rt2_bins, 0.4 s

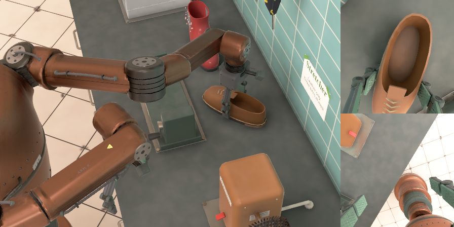R 505 78 254, 0 0 -100, 0 -100 0, 138. L 539 632 31, 0 0 -100, -11 -99 0, 79. Camera 1056 -513 1478, -36 53 -76, 86 50 -6

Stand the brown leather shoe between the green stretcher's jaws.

0 123 134 127 129 125 133 6 128 128 135 128 128 128 126
